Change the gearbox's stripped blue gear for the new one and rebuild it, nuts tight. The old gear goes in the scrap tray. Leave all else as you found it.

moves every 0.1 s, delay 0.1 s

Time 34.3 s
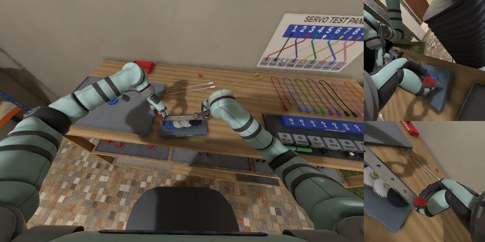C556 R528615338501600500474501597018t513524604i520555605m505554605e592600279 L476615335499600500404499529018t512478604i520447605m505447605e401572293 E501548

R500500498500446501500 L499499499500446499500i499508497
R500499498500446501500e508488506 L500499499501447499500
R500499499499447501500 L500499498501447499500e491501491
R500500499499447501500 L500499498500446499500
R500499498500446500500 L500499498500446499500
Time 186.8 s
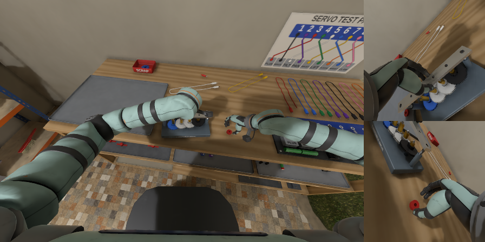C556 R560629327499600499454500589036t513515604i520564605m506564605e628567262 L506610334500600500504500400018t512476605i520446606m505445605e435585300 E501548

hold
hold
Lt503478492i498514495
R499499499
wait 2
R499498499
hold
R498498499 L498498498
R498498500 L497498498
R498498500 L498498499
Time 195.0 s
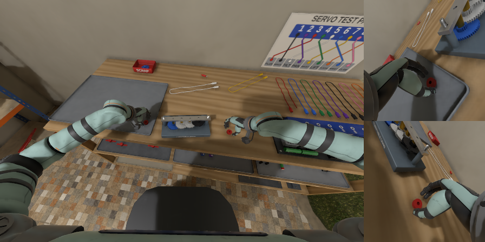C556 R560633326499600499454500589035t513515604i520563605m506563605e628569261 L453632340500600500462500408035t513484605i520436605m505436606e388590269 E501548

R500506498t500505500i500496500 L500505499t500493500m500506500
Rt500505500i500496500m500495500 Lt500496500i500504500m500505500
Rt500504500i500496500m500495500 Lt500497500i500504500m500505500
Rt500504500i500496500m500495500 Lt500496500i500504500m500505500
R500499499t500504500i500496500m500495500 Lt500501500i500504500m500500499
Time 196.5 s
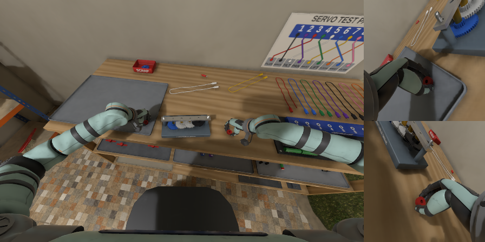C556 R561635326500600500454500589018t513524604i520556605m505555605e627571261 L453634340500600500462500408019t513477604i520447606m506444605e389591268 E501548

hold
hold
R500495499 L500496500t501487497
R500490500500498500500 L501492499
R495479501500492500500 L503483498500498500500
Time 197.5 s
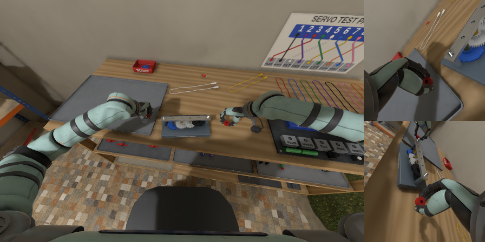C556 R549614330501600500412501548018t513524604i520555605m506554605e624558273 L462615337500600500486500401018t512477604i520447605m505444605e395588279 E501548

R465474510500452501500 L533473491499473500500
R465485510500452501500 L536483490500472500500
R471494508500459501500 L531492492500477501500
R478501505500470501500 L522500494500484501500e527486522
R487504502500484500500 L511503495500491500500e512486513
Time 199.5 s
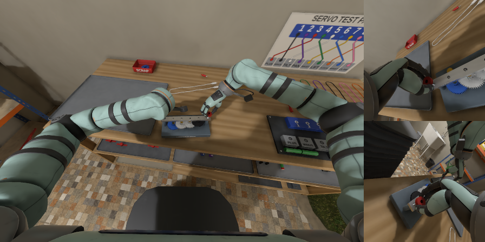C556 R531610335499600500406500467018t513524604i520555605m506555605e603563294 L479609333500600500533500406018t512477604i520447606m505444605e415581297 E501548

R498502499 L501502499
R499504499 L500503499
R499503499 L499503499
R499502499 L499502498
hold
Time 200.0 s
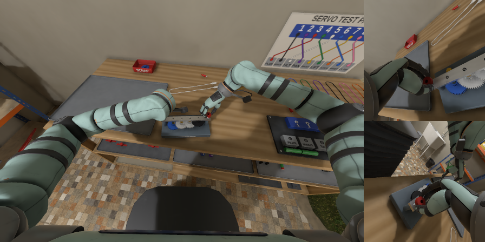C556 R531611335500600500406500467018t513524604i520555605m506554605e602565294 L480611333500600500533500406018t512477604i520447606m505444605e415583296 E501548

hold
hold
hold
hold
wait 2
R499501499 L499501498
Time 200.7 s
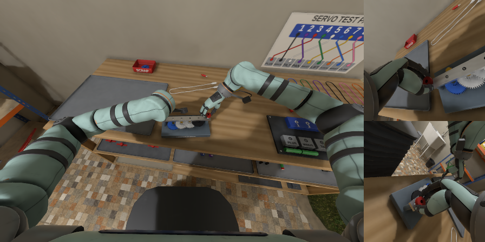C556 R531612335499600500406500466018t513524604i520555605m506554605e602565294 L479612333500600500533500406018t512477604i520447606m505444605e415583296 E501548

R499503499 L499503498i498509497m501506498
R499502499
L500500498t502486496i498510496m500507497
Lt502484495i498511496m500508497
Lt502482494
R499499499500504500500
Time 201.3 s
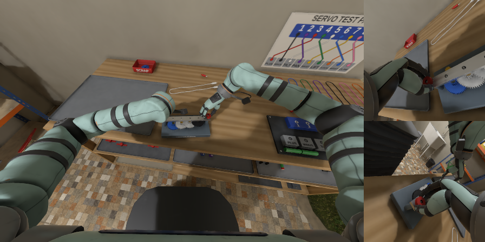C556 R531613335499600501406500466018t513524604i520555605m506554605e602565293 L479613333500600500533500406018t512476604i520447605m505444605e415584295 E501548

R499499498499523499500
R500499498499544499500 L500499498500504500500
R500499498500553500500 L499499497500523500500
R500499498501554500500t503519494m499491497 L499499496500544500500
R499499498500554500500e509495492 L499499497500553500500
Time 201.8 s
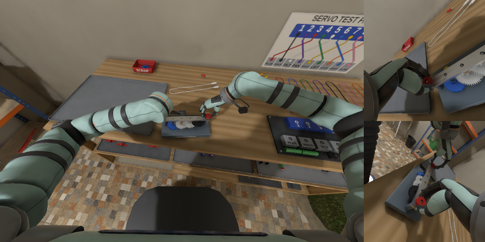C556 R531613335501600499405501531018t513524604i520555604m506554605e612561287 L479613333500600500510500400018t513475604i520446606m506443605e408585291 E501548

R499499498500554500500 L499499498500555499500t502484495i498513496m499510496
R499499499501554500500 L499499498500555499500
R499499499501554500500 L499498498500555499500
R499498499501555500500 L499498499500554499500
R499498499501555500500 L499498500500554499500e504496507
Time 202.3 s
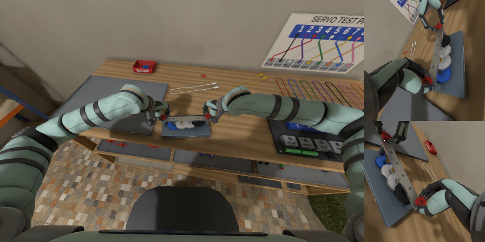C556 R531614335500600498478502598018t513524604i520555604m505554605e606564291 L479613333499600500419499442018t512476604i520447605m505444605e396579286 E501548

R499498499501554499500 L499498500499554499500
R499498500501550498500t502513496i499494499m500493497 L500498500499554499500
R499497500501531498500t500504499i500498500m500497499 L500498499500555499500
R500496500501511499500t500499500i500501500m500501500 L501498499500551499500t500486496i499508497m500505498
Ri500501500m500501500 L502497499500531500500t500495499i499503499m500502499
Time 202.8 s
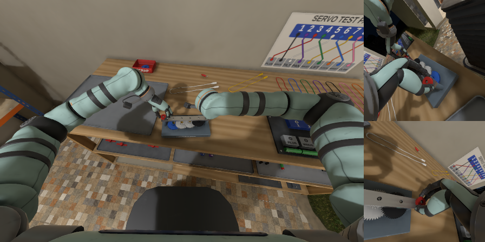C556 R531613335499600500554500584019t512523604i521555605m505555605e592561301 L479613333500600500408500539018t514477604i520448605m505445605e408575296 E501548

R500497499500497499500t501499500i500502500m500502500 L502496499500511500500t499500500i500499500m500499500
R499497498499477500500t501499500i500503500m500502500 L501496499t499501500i500498500m500498500
R500498499499457500500t501495500i500506500m500506500 L500497499500497501500i500498500m500497500
R502499499500448500500t500495500i500504500m500506499e538510473 L501497499500478501500t499501500i500498500m500497500
R502499499501446500500m500504500 L501498498500459500500t499505499i500493500m500494500
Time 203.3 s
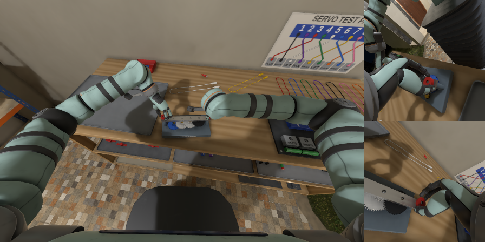C556 R531613335500600498514502599028t513519605i521560605m505560606e603566293 L479612333500600500413500550023t514480605i520445605m505443605e408575296 E501548

R500498498501446501500 L499499498500451500500t499505500i500493500m500496501e473509478
R500498498500446501500i500501500 L499499499500449500500t500505500
R501498500500446501500 L500499499501449499500t500501500m500499500
R501499501500446501500 L500499499501449499500
R501498501500446501500 L500499499500449500500e498506495
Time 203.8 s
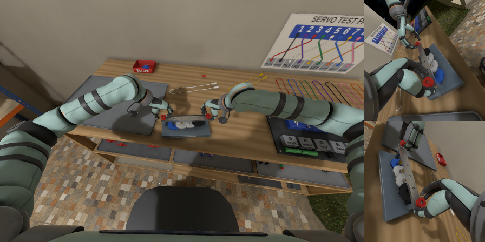C556 R531613335502600499422502563033t513517604i521562605m505563606e613562286 L479613333499600500409499459034t513485605i520438605m505438605e396577287 E501548

R500498501500446502500 L500498499501449500500t500499500
R499498500499446502500 L500498499501449500500
R499498499499446501500 L501498499501448500500
R499498499499446500500 L500498499501448501500
R499498499500448500500t500503500i499498501m501497500 L500498499501451501500t500497500i500503500m500502500
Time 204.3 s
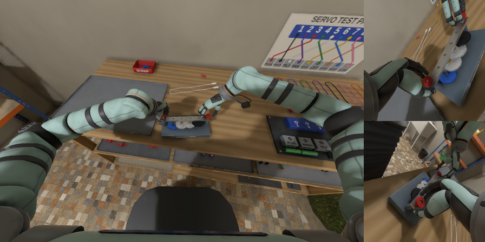C556 R531613335500600500406500466033t513517604i521562605m505563606e600565296 L479613333501600499483499401033t513484605i520438605m505438605e405581292 E501548

R499498499500457500500t500505500i499496501m501494500 L500498500501459501500t500495500i500506500m500504500
R499498498500466499500 L501498499501468501500t500495500
R499498498500470499500t500505500i500494500m500494500 L502498498501473501500t500495500i500506500m500504501e520470522
R500498499500475499500t500504500i500493500m500494500 L501498498500477501500t500496500i500501500m500504501e516441528
R500499499500486499500t499499500i500493500m500494500 L498499499500486501500t500496500m501500500e509455518
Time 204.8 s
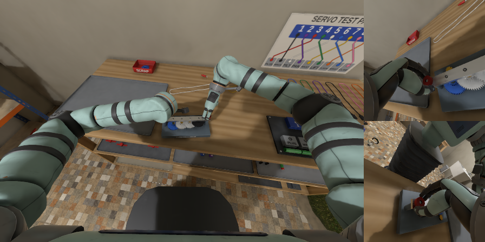C556 R531613335500600500452500413022t513521605i520557606m506556606e586563303 L480613333501600501548500412024t513478605i520442606m505441606e418567303 E501548

R500500498t499501500i500497499m500498499 Lt500496500m500500499
Rt500508498i499494498m499496498 Lt499500500i500503500m500503499
Rt501517495i499493497m499494497 Lt500493498i499507498m500507498
Rt502521494i499491497m499492497 Lt500488496i499510497m500509497
Rt502519494m500492497 L500499499t501487496m500507498
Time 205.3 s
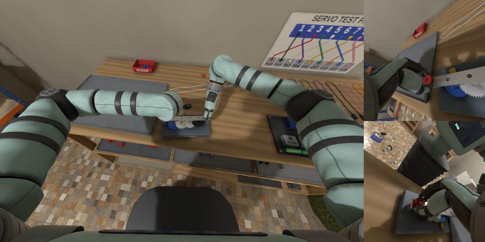C556 R531613335501600500458500409018t513523604i520555606m505554605e585562303 L479613333500600501555500417019t513476605i520444606m506443605e419563304 E501548

Ri498489497m500491497 Lt501487496m499507498
Rt501518494 Lt501486496i498508498
hold
R500499499500501500500 L500498499500501500500m500507498
R500499499500516500500 L500498499499517500500t501485496i499509498
R500499498500538500500 L499499499499538500500t501485495
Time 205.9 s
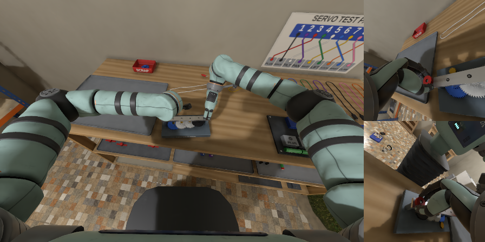C556 R531613335501600500449500414018t513524604i520555606m505554605e587563302 L479613333500600499546500411018t513476604i520445605m505445605e416566303 E501548

R500499498500551500500 L499499498500550500500t501484494m500508497e460522474
R500499498500554500500 L499499498501554499500t501482494i498510497
R500499499501554501500 L500499499501555499500m500509497
R500499499501555501500 L500499499501555499500i498511497
R501499499500555501500t504520494 L500499499500555499500
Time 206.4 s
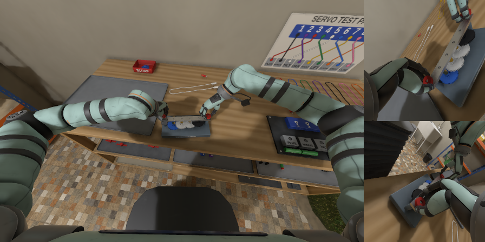C556 R531613335502600500400502497018t512523604i520554606m505553605e607564290 L479613333499600500450499414018t513475604i520445605m505444605e396570290 E501548

R500499499500553501500 L500499499499554499500t502482494
R500499498501537501500 L500498499500538498500
R500499498501516502500 L500498499501515498500
L500498499500503499500
R499498498500500500500
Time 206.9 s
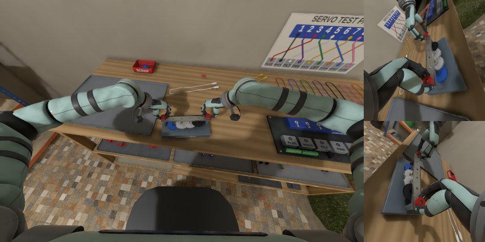C556 R531613335500600500413500550018t513523604i520554606m505553605e613561286 L479613333501600500412501453017t513475604i521445606m505445605e393567289 E501548

hold
L501498499500501500500
R500499498500516500500 L501499499500516501500
R501500497499538499500 L501499499500538501500
R500500497500550499500 L501499499500550500500
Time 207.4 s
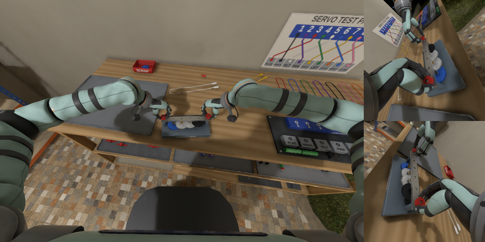C556 R531613335500600499430501571018t512524604i520554606m505554606e613561286 L479613333500600500402500479017t513476604i521446606m505445605e395567290 E501548

R500500498501553500500 L501499499500553500500
R500499498501554500500 L501499499499553500500
R500499498500554500500 L501498499499553500500
R499499498501554500500 L501498498500553500500
R499499498501553499500t503516495i498490497 L501498498500553501500t502483494i498508497m500507497
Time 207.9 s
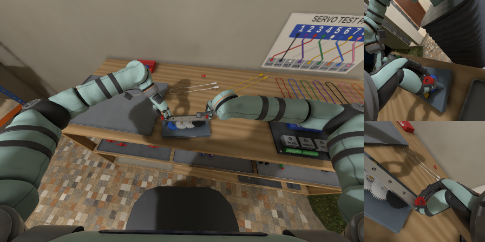C556 R531613335498600499525501597018t513524604i520555606m505554606e599564296 L479613333501600500431501572018t513476604i521446606m505445605e413567301 E501548

R499498499501536498500t501508498i499495499m500496499 L501498498500537501500t501492498i499504499m500503499
R499497499500515498500t499500500i500501500m500501500 L501497498501515501500t500499500i500499500m500499500
Rt500499500 L500496498t499500500i500499500m500498500
R500497498500499500500i500502500m500502500 Lt499501500i500498500m500497500
R500498498500483500500t501498500i500502500m500502500 L500498499500484501500t499501499i500498500m500497500
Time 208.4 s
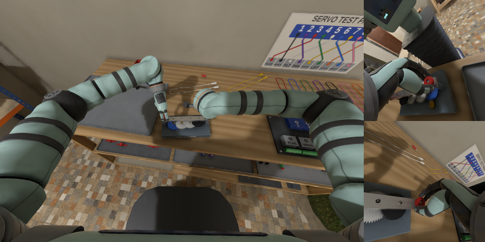C556 R531613335499600500554500584022t512522605i520557606m505556606e592561301 L479613333500600500458500591022t514479605i520444606m505444605e421565305 E501548

R500499499500462500500t501497500i500504500m500504500 L500498499500461500500t499503499i500496500m500496500
R500498498500450500500t500494499i500506499m500507499 L500499498500449500500t499505500i500494500m500495500
R500498498500446500500t500496500 L499499498500447500500t500505500
R500498499501446501500i500503500m500503500e533494476 L499499499500446500500t500503500
R500498500500446501500 L499499500501446499500t500501500
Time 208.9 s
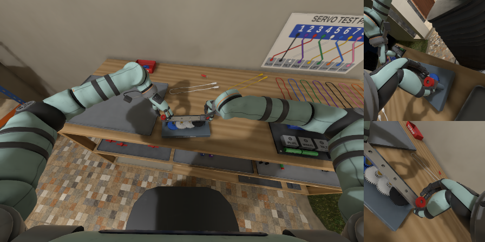C556 R531613335501600499469501595033t513517604i520563605m505563605e609565289 L479613333499600500403499524033t513484604i520438606m505438605e402567295 E501548

R501499500500446501500 L499499499501446499500
R501498500500446502500i500499500 L499498499500446499500
R501498500500446502500 L500499498500447499500
R500498501500447501500 L501499498501447500500
R499498500500447501500 L501498499501446500500
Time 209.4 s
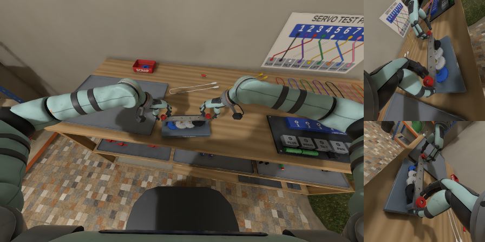C556 R531613335502600500403502523033t513516605i520562606m505562606e611561288 L479613333499600499429498430033t512484605i520438606m505438605e394564290 E501548

R499498499499446501500 L500498500502446499500e521513512
R499497499499446501500 L500498500502445500500
R499497499499446500500t500502500i500497500m500498500 L500498499501445501500t500498500i500502500m501501500
R499498499500446500500t500506500i500494500m500494500 L500498499501446501500t500494500i500506500m501505500
R499498499500446500500i500494500 L500498499501447501500
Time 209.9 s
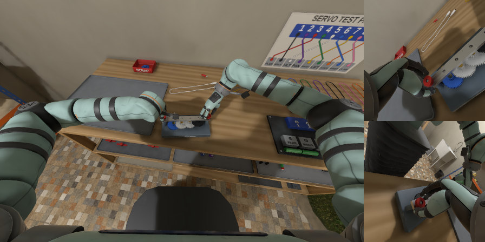C556 R531613335500600500430500428029t513518605i520560606m505561606e593564299 L479613333501600499525499403030t513482605i520440606m506439605e410567300 E501548

R499498499500462499500t500505500i500493500m500494500 L501497500501463502500t500495500i500506500m500505500
R499499499500484498500t500505500i500493500m500494500 L500498500501485502500t500496500i500506500m500505500
R500500498t499500500i500498500m500494500 L500499498t500496500i500506500m500505500
R500499498t500505499i499496499m500497499 Lt500499500i499502500m500501500
Rt501513496i499494497m500496497 Lt501493498i498505498m499504498
